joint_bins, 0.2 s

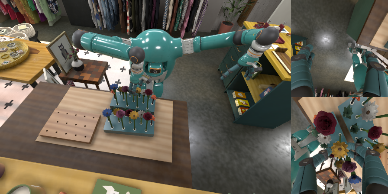R joints 139 70 -92 109 -57 90 -79, 419 -153 238, -2 0 -100, 81 -59 -2, 35, tips 0 -26 145, 12 26 146, -12 26 146. L joints 136 94 -84 91 -66 115 -60, 426 395 324, 0 0 -100, 0 -100 0, 126, tips 0 75 145, 12 -74 147, -12 -74 147. Torso joints 432. Base. Camera 924 -177 823, -61 9 -79, 9 100 5

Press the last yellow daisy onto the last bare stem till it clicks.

127 128 127 130 126 126 129 40 128 128 128 128 128 128 128 128 128 128 128 128 128 128 128 128 255 128 128 128 128 128 128 128 128 128 128 128 128 128
